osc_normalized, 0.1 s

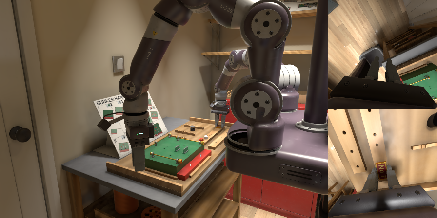R 411 -569 48, 0 0 -100, 100 0 0, 27. L 345 271 180, 0 0 -100, 76 -64 0, 22. Base. Camera -58 747 494, 53 -81 -24, -84 -54 -3

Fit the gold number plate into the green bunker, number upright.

[0.000, 0.011, 0.048, 0.000, 0.000, 0.000, 1.00, 0.000, 0.000, 0.000, 0.000, 0.000, 0.000, 0.54, 0.000, 0.000, 0.000]
